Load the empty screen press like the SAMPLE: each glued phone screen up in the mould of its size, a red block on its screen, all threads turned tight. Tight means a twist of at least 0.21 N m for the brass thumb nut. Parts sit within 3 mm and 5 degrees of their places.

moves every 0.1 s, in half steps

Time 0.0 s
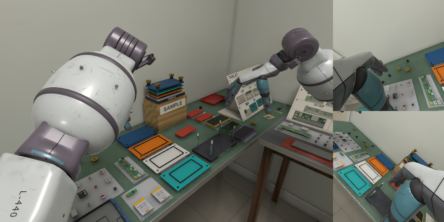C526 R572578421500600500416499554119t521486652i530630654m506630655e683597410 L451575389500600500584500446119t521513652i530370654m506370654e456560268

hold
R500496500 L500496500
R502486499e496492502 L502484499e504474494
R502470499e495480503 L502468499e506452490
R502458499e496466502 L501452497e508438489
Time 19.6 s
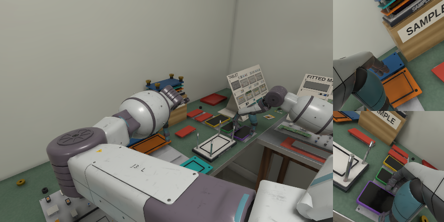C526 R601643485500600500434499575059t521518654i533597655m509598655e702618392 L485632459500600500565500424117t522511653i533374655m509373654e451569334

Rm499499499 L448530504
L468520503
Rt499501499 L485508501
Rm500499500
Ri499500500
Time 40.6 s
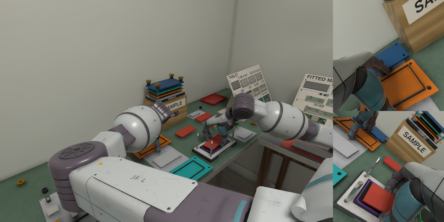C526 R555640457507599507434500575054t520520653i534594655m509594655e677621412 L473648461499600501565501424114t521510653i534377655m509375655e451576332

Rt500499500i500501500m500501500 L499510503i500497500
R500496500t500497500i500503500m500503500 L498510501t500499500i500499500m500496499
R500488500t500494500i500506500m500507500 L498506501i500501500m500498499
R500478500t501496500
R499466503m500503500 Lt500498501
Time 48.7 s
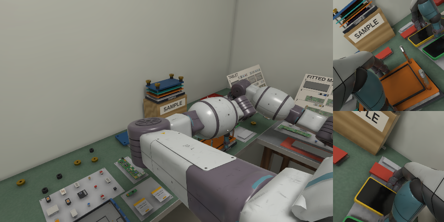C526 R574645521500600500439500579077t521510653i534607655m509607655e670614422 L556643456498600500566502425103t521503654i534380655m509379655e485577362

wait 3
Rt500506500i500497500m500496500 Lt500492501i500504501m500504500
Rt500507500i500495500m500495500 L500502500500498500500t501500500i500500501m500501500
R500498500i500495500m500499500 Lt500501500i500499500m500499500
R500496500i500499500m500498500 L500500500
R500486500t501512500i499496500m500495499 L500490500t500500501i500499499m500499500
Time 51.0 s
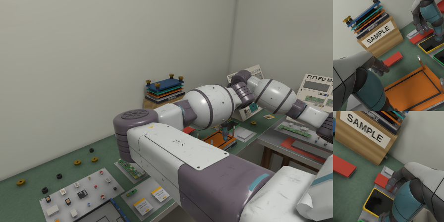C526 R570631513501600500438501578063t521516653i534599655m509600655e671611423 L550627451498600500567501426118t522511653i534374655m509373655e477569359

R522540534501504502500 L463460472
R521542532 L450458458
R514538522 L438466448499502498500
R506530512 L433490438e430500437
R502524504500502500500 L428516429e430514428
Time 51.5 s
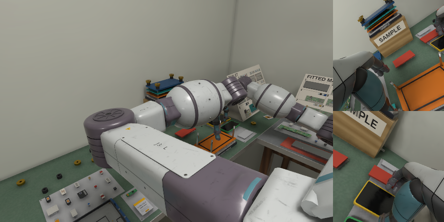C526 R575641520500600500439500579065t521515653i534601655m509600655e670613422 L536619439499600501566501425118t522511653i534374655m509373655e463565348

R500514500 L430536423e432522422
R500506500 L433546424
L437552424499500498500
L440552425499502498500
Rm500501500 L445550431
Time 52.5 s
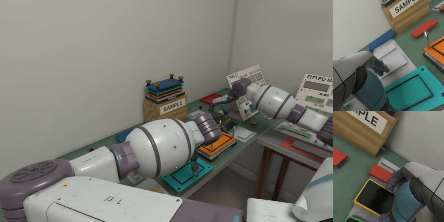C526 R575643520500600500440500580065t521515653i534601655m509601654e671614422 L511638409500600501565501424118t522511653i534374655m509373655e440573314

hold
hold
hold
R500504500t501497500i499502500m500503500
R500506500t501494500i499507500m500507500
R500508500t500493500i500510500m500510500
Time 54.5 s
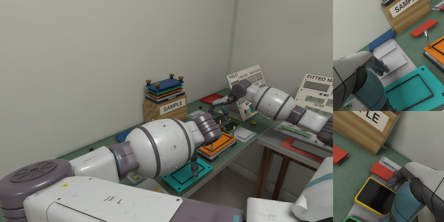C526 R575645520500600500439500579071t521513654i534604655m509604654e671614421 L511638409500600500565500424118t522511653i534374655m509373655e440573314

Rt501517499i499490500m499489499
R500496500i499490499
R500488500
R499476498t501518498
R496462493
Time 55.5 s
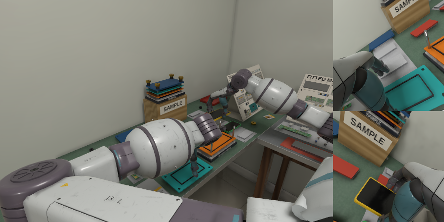C526 R569629509501600501438500579071t522512653i533603654m509603655e671611423 L511638409500600500565500424118t522511653i534374655m509373655e440573314

R459432422498496496500
R460436417498496496500
R466448410498498496500
R470462401498498496500
R475478394498498496500
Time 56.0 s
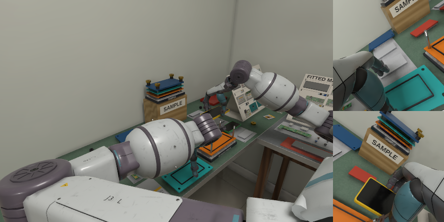C526 R559614484505600501436502577071t522512653i533603654m509603655e669609425 L511638409500600500565500424118t522511653i534374655m509373655e440573314

R481492391498498496500
R484504394
R487514399496498497500
R490522418
R492526439
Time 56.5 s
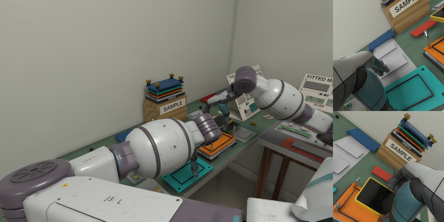C526 R556617459506600501436504576071t522512653i533603654m509603655e670613422 L511638409500600500565500424118t522511653i534374655m509373655e440573314

R496538466
R500548487
R501560497
R500564500
R500552500
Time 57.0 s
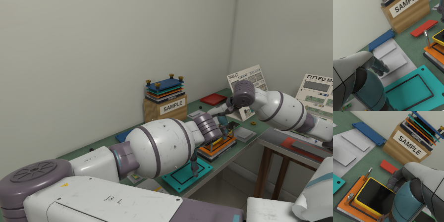C526 R555631456507600499435505576071t522512653i533603654m509603655e673618417 L511638409500600500565500424118t522511653i534374655m509373655e440573314

R502532499t500518499m500491499
R500514500
hold
hold
hold
R500502500503498496500
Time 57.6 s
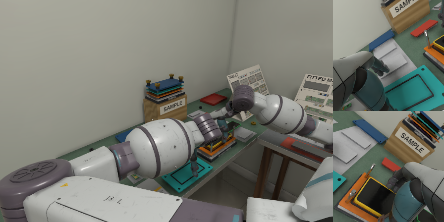C526 R555634456507600500435505576071t521512653i533603654m509603655e675620415 L511638409500600500565500424118t522511653i534374655m509373655e440573314

R499506503504498494500
R497508504504498491500
R496510502503500492500
R496506500503500496500
R496500500
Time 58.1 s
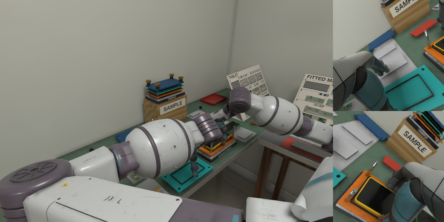C526 R555636457512599503435506576071t521512653i533603654m509603655e672620416 L511638409500600500565500424118t522511653i534374655m509373655e440573314

R496498500
R496498500
R498502496504500503500
R503502496507498505500
R503502496
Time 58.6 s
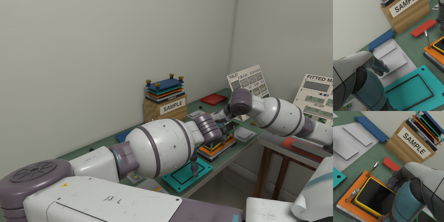C526 R554637457511599505434503575071t521511653i533603654m509603655e673620415 L511638409500600500565500424118t522511653i534374655m509373655e440573314

hold
hold
hold
Rt500510500i500496500m500496499
Rt501500500i500500501m500499500
Rt500499500i500501500m500501500
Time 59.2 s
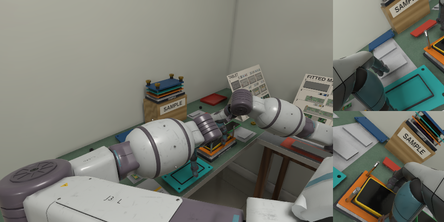C526 R554637456510599506434502575072t521511653i533603655m509603655e674620415 L511638409500600500565500424118t522511653i534374655m509373655e440573314

hold
Rt500499500i500501499m500502500
R500498500t500497500i500504500m500505500
R500488500t500496500i500506500m500506500
R500476500
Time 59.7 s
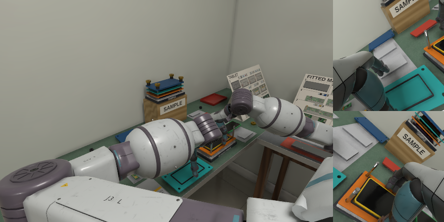C526 R554636456510599506434502575079t521508653i533607654m509608655e674620415 L511638409500600500565500424118t522511653i534374655m509373655e440573314

R499466503
R496462511
R488470530499500503500
R481484555
R474498581497500504500
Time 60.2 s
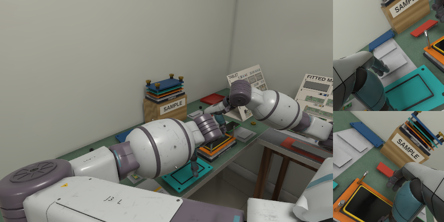C526 R552628462509599506434501575083t521506653i533609654m509610655e669618419 L511638409500600500565500424118t522511653i534374655m509373655e440573314

R469506599
R475510609499500503500
R483510612500500504500
R492510614498500505500
R502508615500502504500
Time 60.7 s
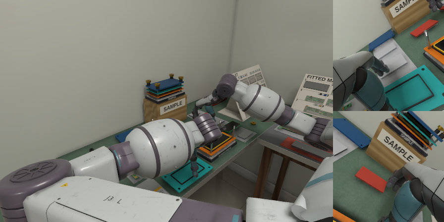C526 R547630490506600503434502575083t521506653i533609654m509610655e658616425 L511638409500600500565500424118t522511653i534374655m509373655e440573314

R511506615500502504500
R519508614501500506500
R526508614501500506500
R529508611500502504500
R528508600500502504500
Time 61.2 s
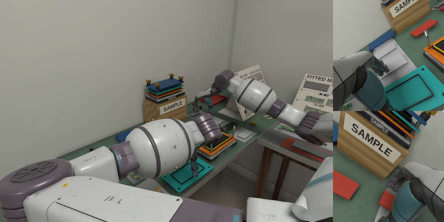C526 R551631520502600500434501575083t521506653i533609654m509610655e651611430 L511638409500600500565500424118t522511653i534374655m509373655e440573314

R524510584
R516512559501500502500
R509510536
R503508514
hold
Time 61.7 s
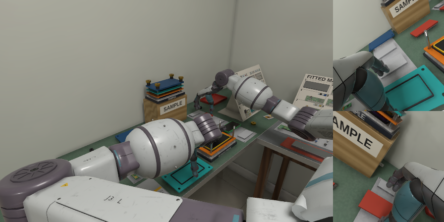C526 R555634534501600499434501575083t521506653i533609654m509610655e646608433 L511638409500600500565500424118t522511653i534374655m509373655e440573314

R500500500
hold
hold
hold
R503506501501500502500t501503500i500495500m500497500
R503510501t501505500i500494500m500495500
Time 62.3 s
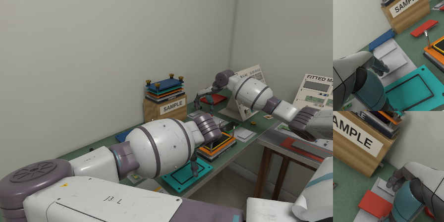C526 R555635534500600500435500576079t521508653i533607654m509608655e646609433 L511638409500600500565500424118t522511653i534374655m509373655e440573314

R502514499i500494500m500495500
R500516500t500504500i500495500m500495500
R500518500500502500500t500504500m500495500
R500518500t500504500
R500516500t500502500i500498500
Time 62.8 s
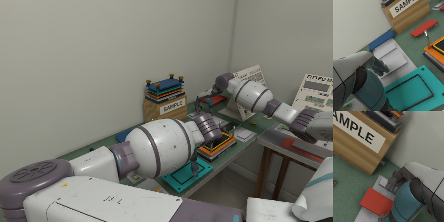C526 R555639534500600500435500576066t522514653i533601654m509601655e646610432 L511638409500600500565500424118t522511653i534374655m509373655e440573314

R503518501t500507500i500496500m500496499
R503522501t500499500i500500501m500500499
R500526500t500499500i500502500m500501500
R500524500
R500520500
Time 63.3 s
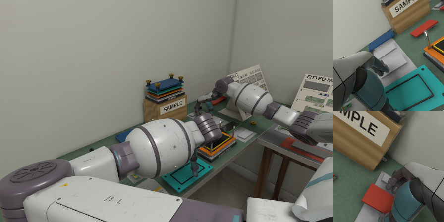C526 R556645534500600500435500576065t522515653i533601654m509600654e646612431 L511638409500600500565500424118t522511653i534374655m509373655e440573314

R500512500
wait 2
Rt500502500i500498500m500498500
Rt500505500i500495500m500495500
Rt500509500i500492500m500492500
Rt500510500i500490500m500490500
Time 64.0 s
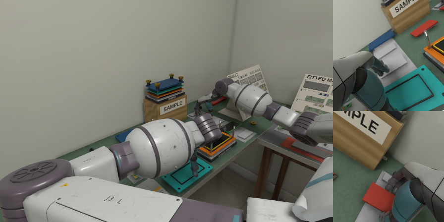C526 R555646534500600501435500576056t522520653i533596654m509596655e646613430 L511638409500600500565500424118t522511653i534374655m509373655e440573314

Rt500510500i500495500m500495500
Rt500502499i501500500m500499499
R500502500t500509498i500497499m500496498
Rt501515497i499493499m500493498
Rt501517497i499492499m500492498
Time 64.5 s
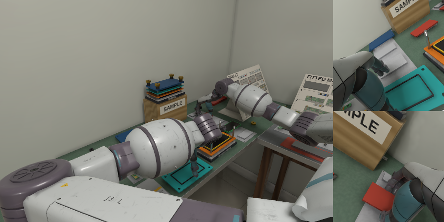C526 R555646534500600501435500576050t522522653i534593654m509593654e646613430 L511638409500600500565500424118t522511653i534374655m509373655e440573314

Rt501518497i499491499m500490498
hold
R500496500
R500486500
R499476498
R498466492
R497460481e516486505
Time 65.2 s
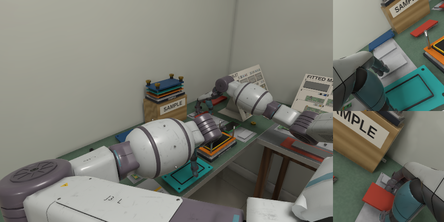C526 R555642533500600501435500576050t522523653i533593655m509593654e647612431 L511638409500600500565500424118t522511653i534374655m509373655e440573314

R495456460
R493456432501498497500
R488458410501498497500
R486456402503500496500
R486454397
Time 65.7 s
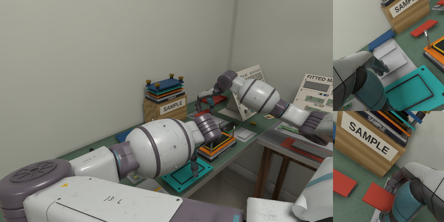C526 R553630515502600503435499576050t522523653i533593655m509593654e656612429 L511638409500600500565500424118t522511653i534374655m509373655e440573314

R485454395501500497500
R488456396
R492460394500500496500
R498464394
R502468389500500496500
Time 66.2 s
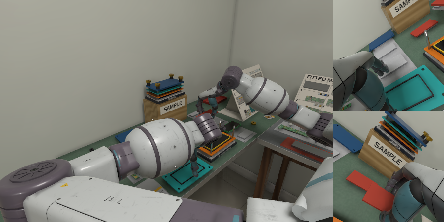C526 R550619488504600506435498576050t522523653i533593655m509593654e663612426 L511638409500600500565500424118t522511653i534374655m509373655e440573314

R509478390
R515486392499500498500
R518500399498500496500
R518510412500500496500
R515522441
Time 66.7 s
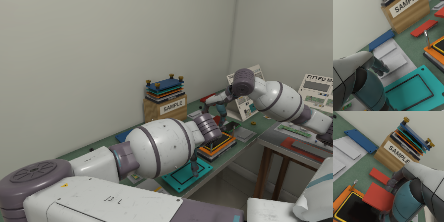C526 R554617461506600507435498576050t522523653i533593655m509593654e670614421 L511638409500600500565500424118t522511653i534374655m509373655e440573314

R509532469
R504548487
R500558496
R500550500
R500534500
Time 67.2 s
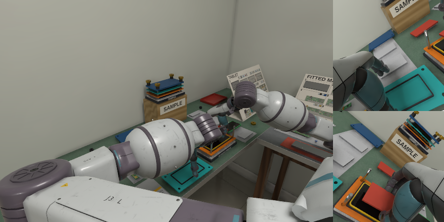C526 R555629457507600507435499576050t522523653i533593655m509593654e675617416 L511638409500600500565500424118t522511653i534374655m509373655e440573314

R500516500
hold
hold
R500506500 L505508502499502498500
R500510500t502518498m499491498 L513516503
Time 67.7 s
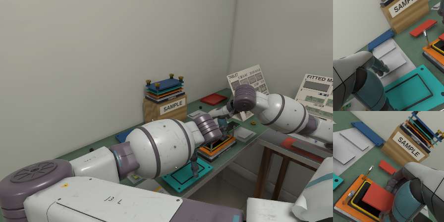C526 R555632457507600507435499576050t522523653i533593655m509593654e675618415 L512639409500600500565500424118t522511653i534374655m509373655e440573314

R500514500502500499500 L523526506500502500500
R500516500 L530534507500502500500
R501516502 L523538506
R501512502 L513534504500502500500
R500506500 L505526502
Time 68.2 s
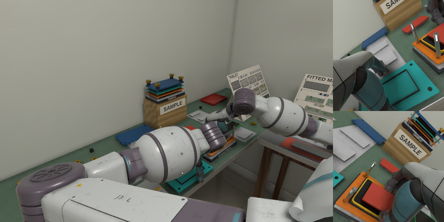C526 R555635457507599508435499576050t522522654i533593655m509592654e676619414 L517648410500600500563500423118t522511653i534374655m509373655e443578318

L501522497
L499512498
R500502500499500498500 L498504501
hold
hold
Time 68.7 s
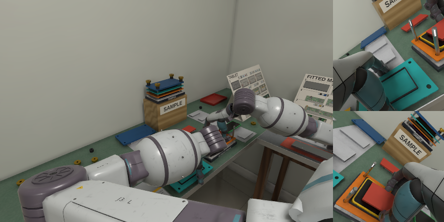C526 R555635457507599508435499576050t522523654i533593655m509593654e676619414 L517649410500600500563500423118t522511653i534374655m509373655e444580318

Rt501513498i500493499m500493498 Lt500496501m500501500
Rt500505500i500498500m500498500 L498504501499498498500t500493501i500504500m500505500
Rt500499500i500501500m500501500 Lt500490501i500507500m500508500
Lt500490499i500509499m500512500
Ri500501500m500501500 Lt499501500i499500500m500501501
R500500500t500500499i500502500m500501500 Lt500495501i499501501m500501501
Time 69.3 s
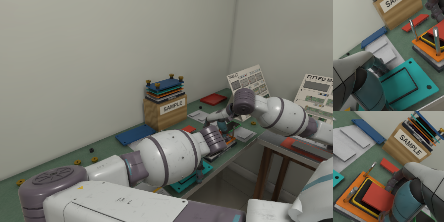C526 R555635457507599508435499576053t522520654i533593654m509594655e676619414 L517650410500600501564501423105t521504653i534379654m509378654e444580318

R500490500t500498500i500504500m500503500 L500502500t500487503i499504502m500504501
R498478501t500494500i500508500m500506500 L500500500t501482503i500508502m500507501
R500464504t500491500i500510500m500509500 L500490500t501484502
R505454509t499493500i500507500 L498478501t501484501i500510501m500509500
R516448523498498501500t499497500i500503500 L498452501
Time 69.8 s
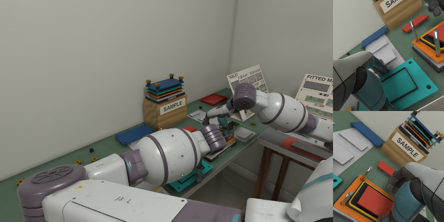C526 R556628458508599508435499576071t522512654i533604655m509603655e675617417 L517648410500600500564500423103t522502654i534378655m509378655e443579318

R527446540 L498430501
R542444562497500504500 L502408508
R553448574497500504500 L505398518
R559466582497500504500 L514404533
R559490582496500504500 L526420547
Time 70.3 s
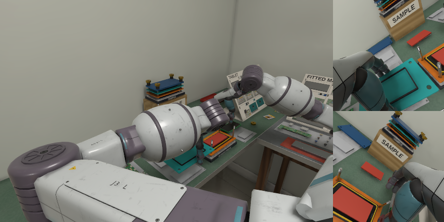C526 R567615473505600505434499576072t521512654i533604655m509604655e682607420 L518625414501600500564500423103t522502654i534379655m509379654e443567322

R559524578496500504500 L544442565
R558548576496500504500 L557460577
R558562576497500504500 L567482583e563496585
R557560577498500505500 L569492584e571504583
R550554569 L571504583
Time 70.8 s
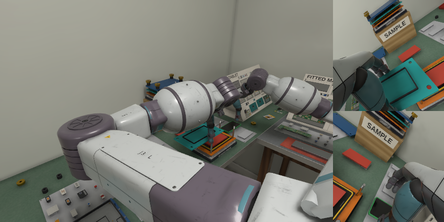C526 R582626493502600501434500575072t521512654i533604655m509604655e691605415 L532616434501600499564499423103t522502654i534379655m509379654e457563342

R543544559499500503500 L570510577
R529532539 L566520563
R517520525 L556522548
R507510510 L539520532503498501500
L522512518
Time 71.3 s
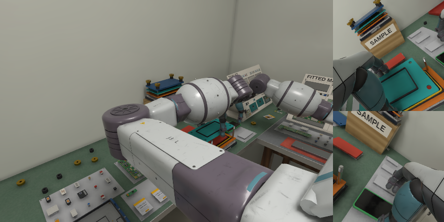C526 R589634503500600500434500575072t521512654i533604655m509604655e692605413 L548621449500600499565499424103t522502654i534379655m509379654e474565357

L510506506
hold
hold
L500498500
hold
hold
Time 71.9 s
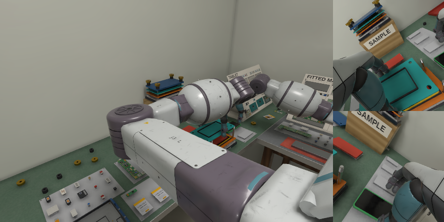C526 R589634503500600500434500575072t521512654i533604655m509604655e693605413 L549622450500600500565500424103t522502654i534379655m509379654e475565358

hold
R498506496 L507500505
R499516494 L515500512
R498528492 L523500520
R500536491498502501500 L527500522501498502500e530508520
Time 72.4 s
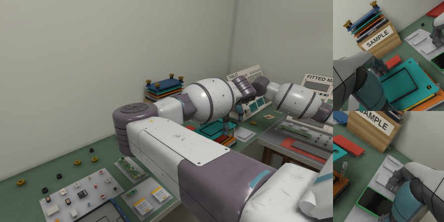C526 R588638502500600500434500575072t521512654i533604655m509604655e693606412 L553622453500600500565500424103t522502654i534379655m509379654e478565360

R498536492 L523504520e527510518
R500532496 L517506512e520506512
R499524498 L508504507
R499518498 L503506501
R499512498 L500510500
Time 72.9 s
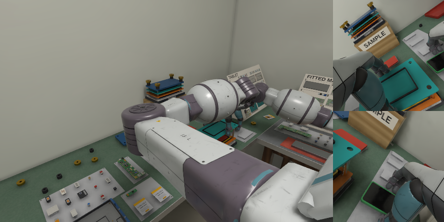C526 R588645501500600499435500576072t521512654i533604655m509604655e693610410 L556624455499600500566500424103t522502654i534379655m509379654e483567363

L498510501
L500510500
L500510500
L500512500
L499518498
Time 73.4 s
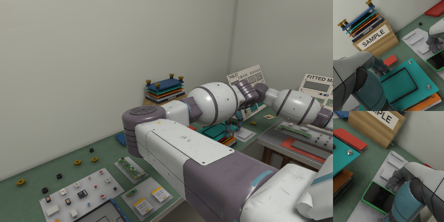C526 R588645501500600500435500576072t521512654i533604655m509604655e693610410 L556627456499600500566501424103t522502654i534379655m509379654e483568363

L499530498
L500542500
L500540500
L500528500
L500520500
